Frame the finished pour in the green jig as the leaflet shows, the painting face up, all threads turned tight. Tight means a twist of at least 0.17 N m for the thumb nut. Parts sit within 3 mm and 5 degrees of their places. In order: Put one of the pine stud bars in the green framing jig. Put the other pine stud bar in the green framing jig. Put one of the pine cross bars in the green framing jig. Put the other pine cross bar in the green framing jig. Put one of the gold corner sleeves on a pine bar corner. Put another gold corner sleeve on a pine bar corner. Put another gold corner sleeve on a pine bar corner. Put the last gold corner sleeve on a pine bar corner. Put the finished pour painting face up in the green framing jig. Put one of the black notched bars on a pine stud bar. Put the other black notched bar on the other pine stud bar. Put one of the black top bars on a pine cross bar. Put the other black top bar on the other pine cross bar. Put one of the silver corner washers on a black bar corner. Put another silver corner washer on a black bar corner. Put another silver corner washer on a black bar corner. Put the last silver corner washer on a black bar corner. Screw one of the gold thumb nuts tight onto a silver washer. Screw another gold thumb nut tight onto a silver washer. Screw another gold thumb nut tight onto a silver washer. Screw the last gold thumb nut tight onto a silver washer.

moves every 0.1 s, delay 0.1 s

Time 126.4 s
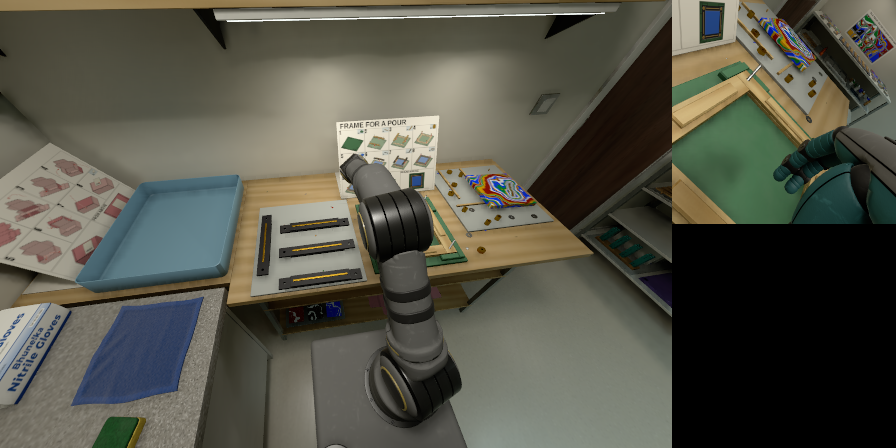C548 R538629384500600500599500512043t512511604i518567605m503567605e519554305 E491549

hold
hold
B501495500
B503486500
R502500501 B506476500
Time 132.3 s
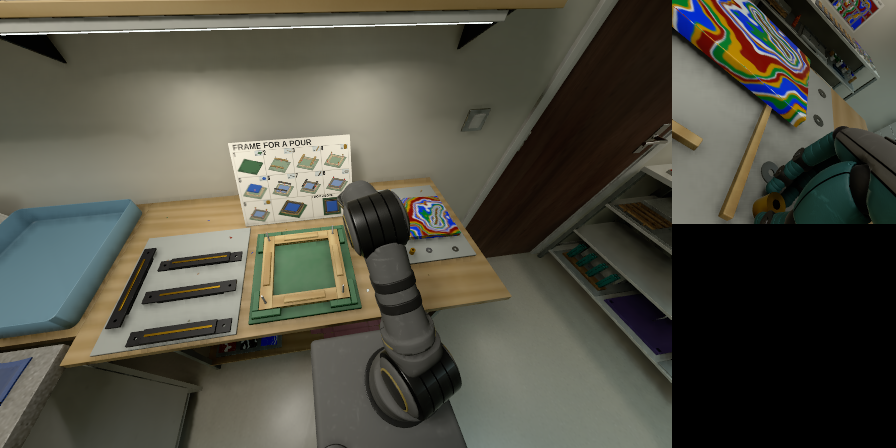C548 R537653374500600500599500488013t513526605i518552606m504552605e515560311 E491549

Rt500502499i500498499m500499500
Rt501507498i499495498m500499499
Rt501512497i499492498m500499499
R500493500500499500500t501510498i500494499
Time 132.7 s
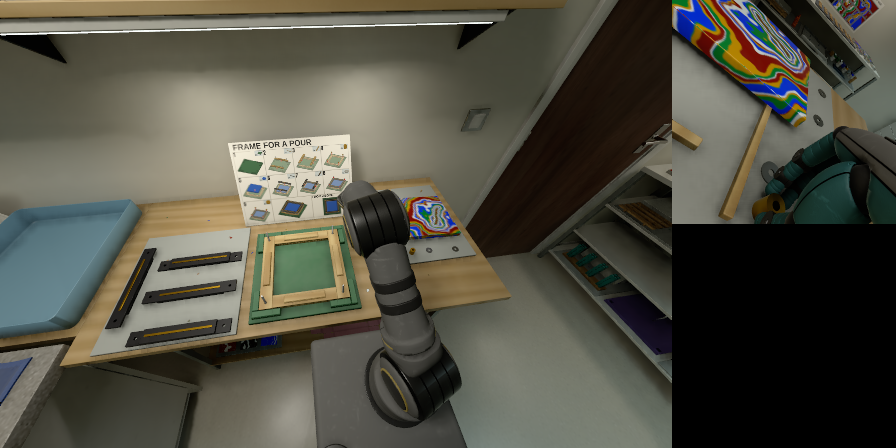C548 R537653374500600500599500488012t513526605i518551606m504551605e515560311 E491549

R500482500m500498499
R498464501500494500500i500495498
R494447502500487500500t500507498
R482440504500478500500
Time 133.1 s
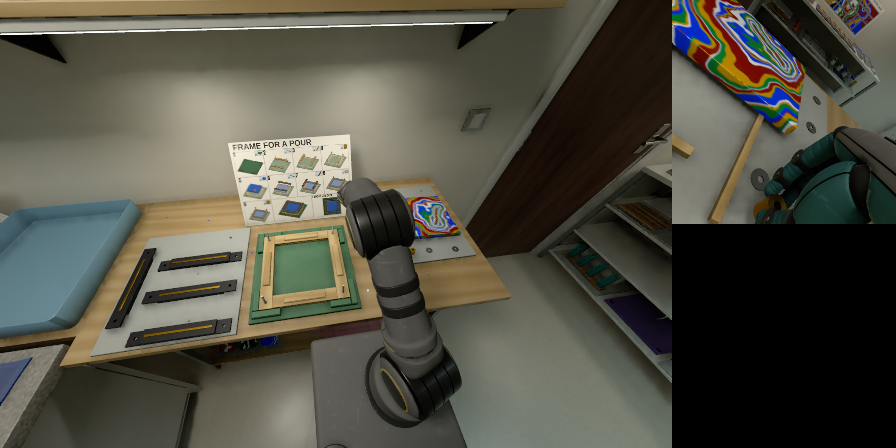C548 R537646375500600500600500491010t513527605i518549606m503551605e515558309 E491549

R466444506500471500500
R449459510500467500500
R436477513500464500500t501509497i499495498m500496498
R428492515500465500500t502510497i499494498
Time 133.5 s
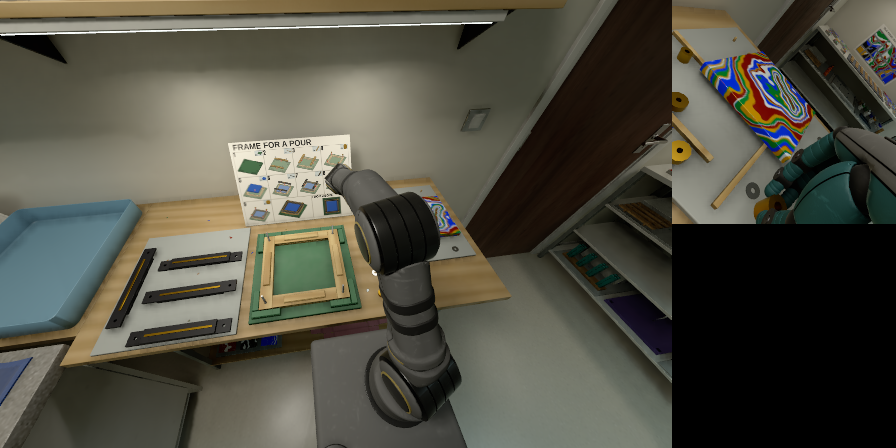C548 R523629378500600500596500527010t512527605i518549605m503551605e517551298 E491549

R426502515500466500500
R434510513500472500500
R449517510500479500500t501510497
R467518506500487501500
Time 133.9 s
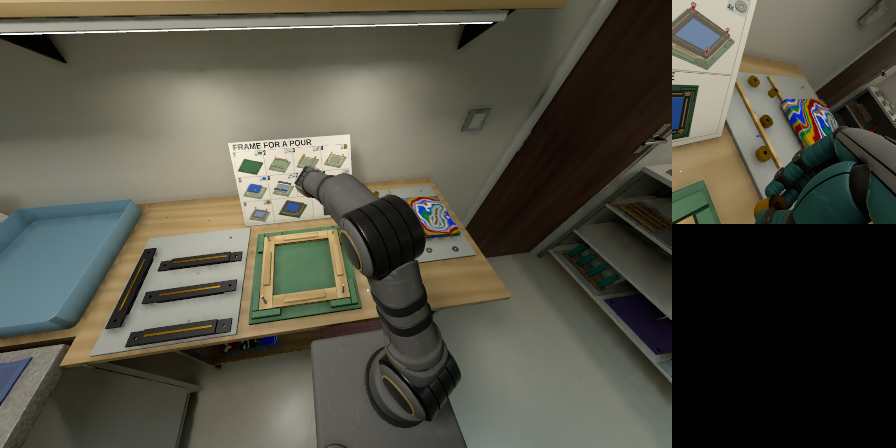C548 R501631382501600500582499557010t513527604i518549605m503551605e512553299 E491549

hold
hold
hold
hold
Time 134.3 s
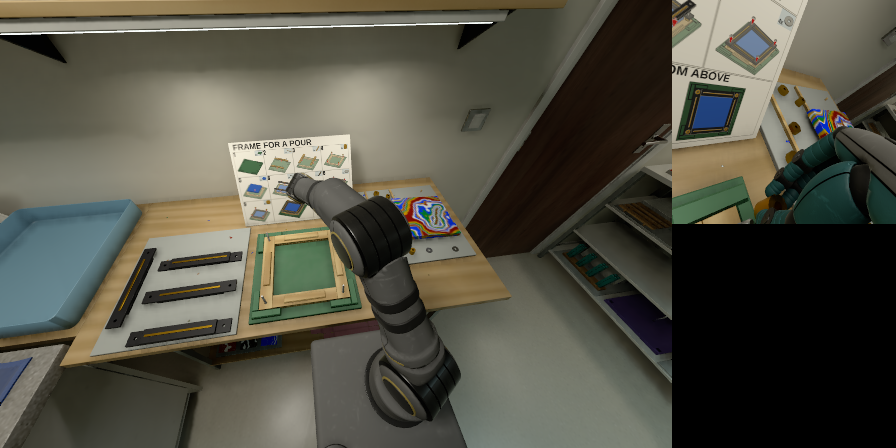C548 R497634383500600500579500562010t513528604i518549605m503551605e511555301 E491549

hold
R500504499501500499500
R499509497502500499500
R499511497
R500509498
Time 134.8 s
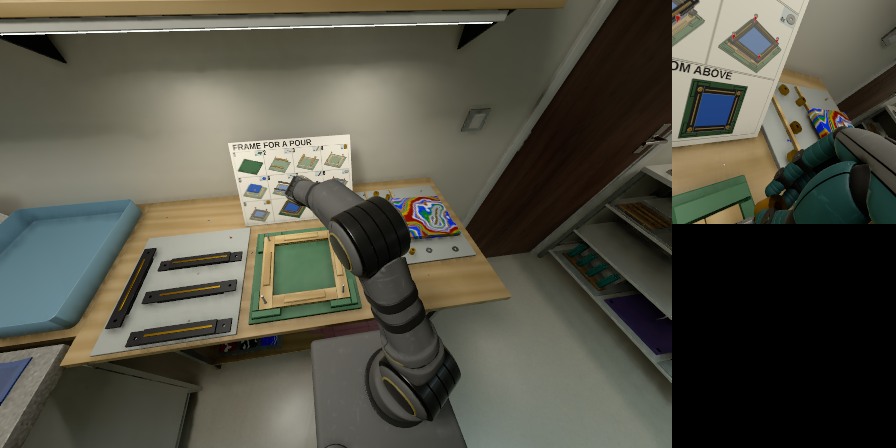C548 R496635382501600501579499562010t513528604i518549605m503551605e510555300 E491549

R501507500
R501506500
R501505500
hold
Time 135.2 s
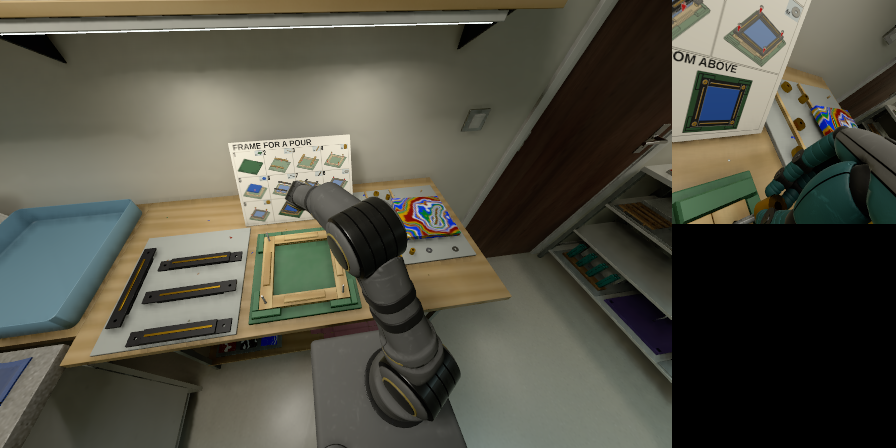C548 R496638382501600502579498562010t513528604i518549605m503551605e509555301 E491549

hold
hold
hold
R501508501t500510497
R501516501
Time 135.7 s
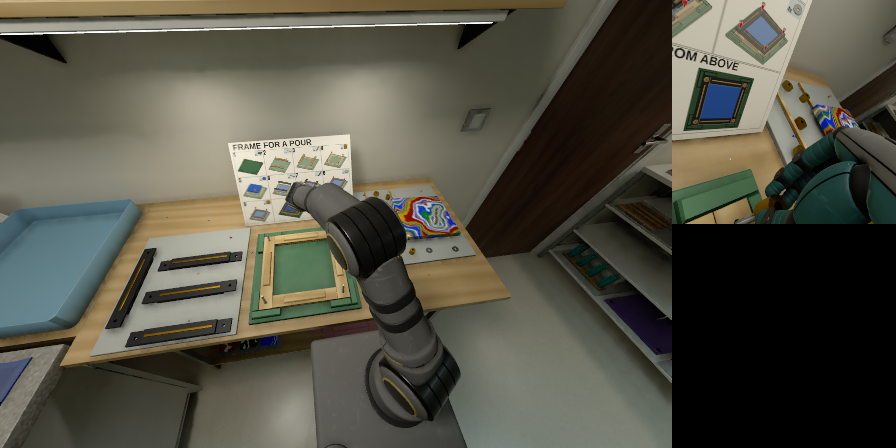C548 R496639382501600502579498562010t513528604i518549605m503551605e509555301 E491549

R501523501
R501524500
R501520500
R501514500
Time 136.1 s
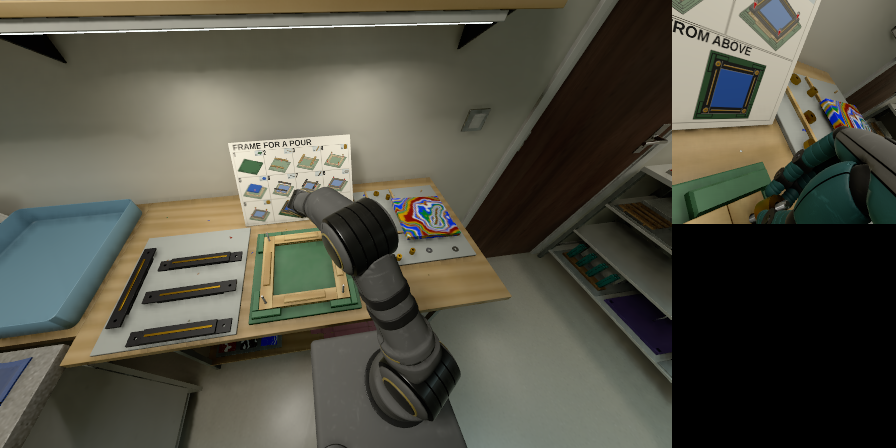C548 R496646382501600502579498562010t512528604i518549605m503551605e507558303 E491549

hold
R500503500
hold
hold
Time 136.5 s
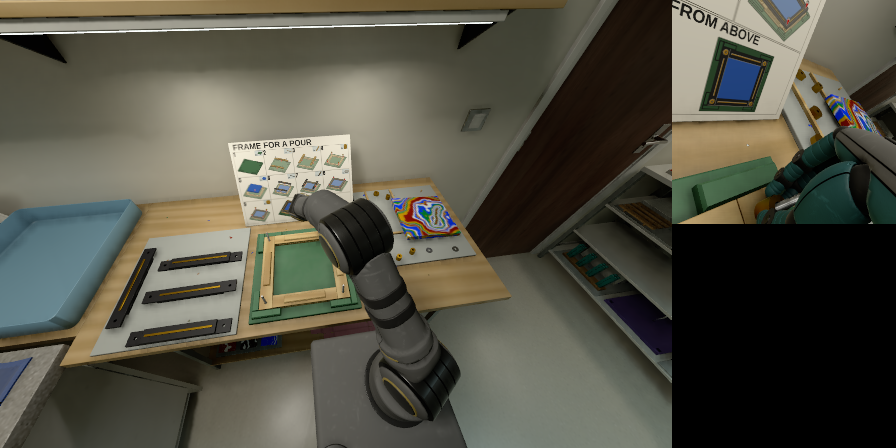C548 R496648382501600502579498562010t512528604i518549605m503551605e506559304 E491549

hold
R501499500500501500500t500507498i500495499m500497499
R501499500500503500500t500502500i500498500m500499500
Rt500499500i500501500m500501500
Rt500499500m500501500
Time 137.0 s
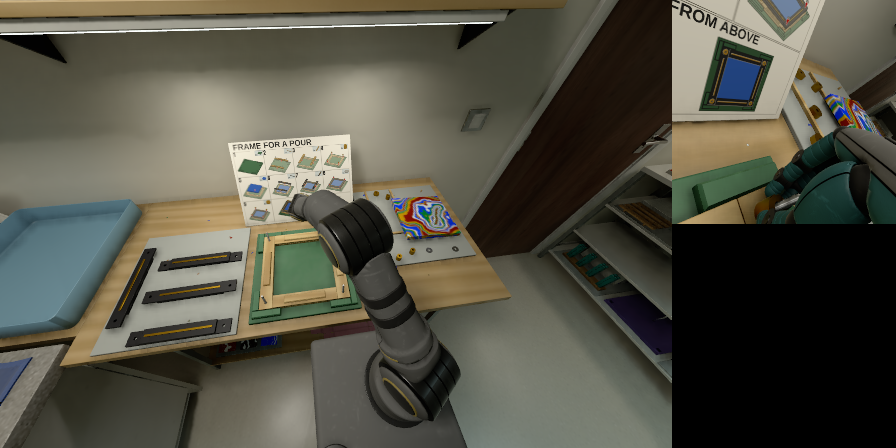C548 R496648382501600502580498560011t512527605i518550606m503551605e506559304 E491549

Rt500499500i500502500m500502500
R501498501t500498500i500503500m500503500
R501485501500498500500t500495500i500507500m500506500
R503469500t501493500i500509500m500507500
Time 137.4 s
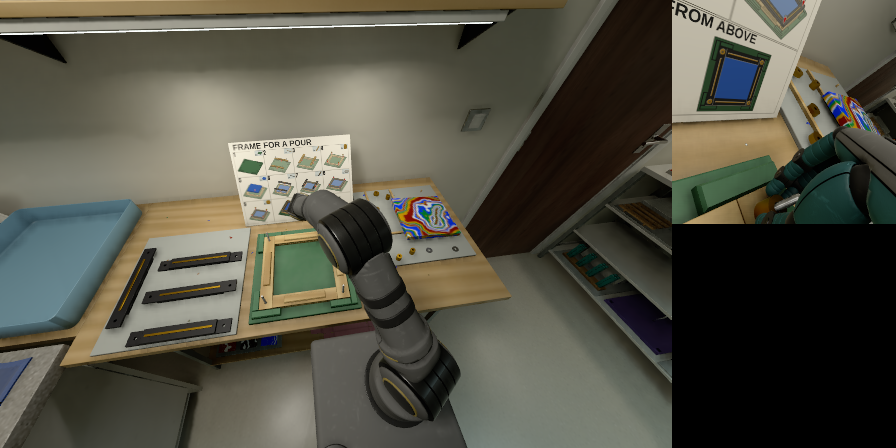C548 R496648382501600502580498560015t512525605i518552606m503554605e506559304 E491549

R512452494500505500500
R525444487500513500500
R545455477499524500500
R561472469499531500500
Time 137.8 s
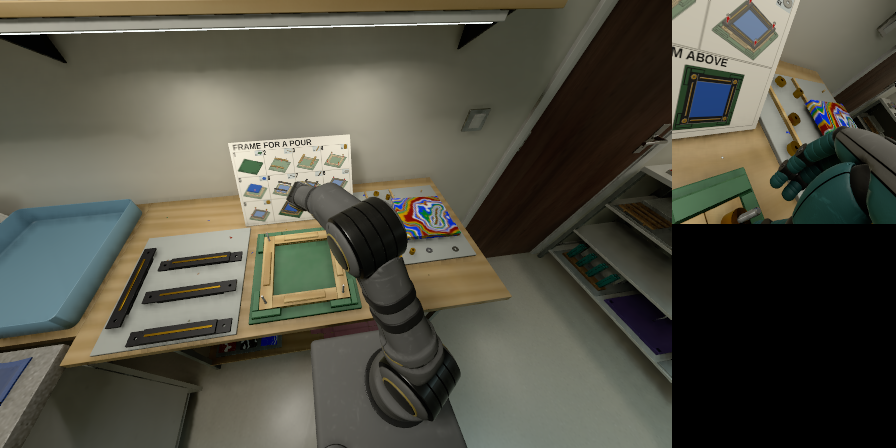C548 R501634380501600502584498554029t513519605i518560606m503560605e512552298 E491549

R572488463499537500500
R577496460499540501500
R579501459499541501500
R578504459499541501500
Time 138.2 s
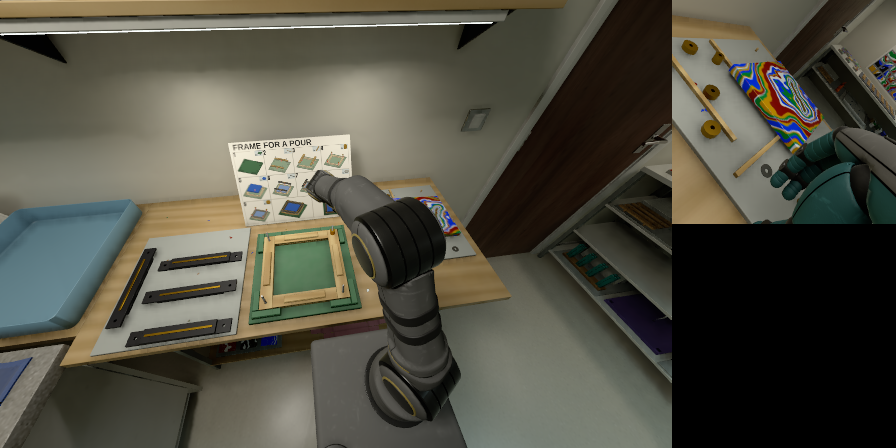C548 R519629370501600501597499523029t513519605i518561606m503560605e518549294 E491549

R576514461499540500500
R569524464499537500500
R551535474499529500500
R531539484499520500500
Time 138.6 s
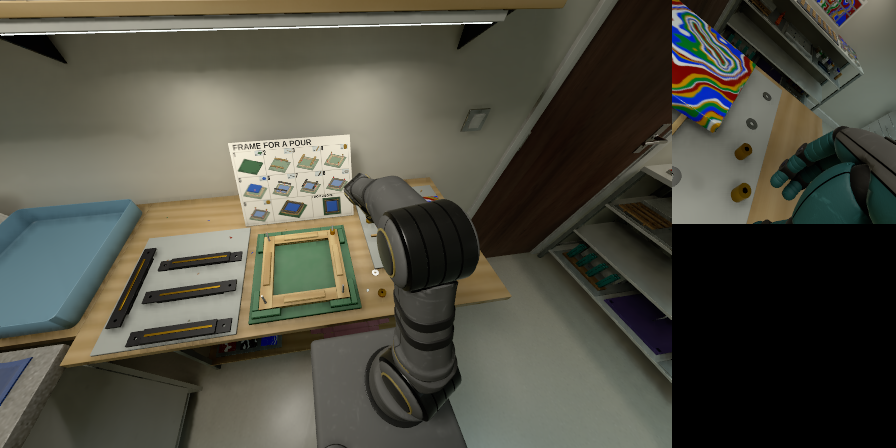C548 R546634356500600501597500475029t513519605i518561606m503560605e524547293 E491549

R515530492500511500500
R506517497
R502506499500502500500
hold
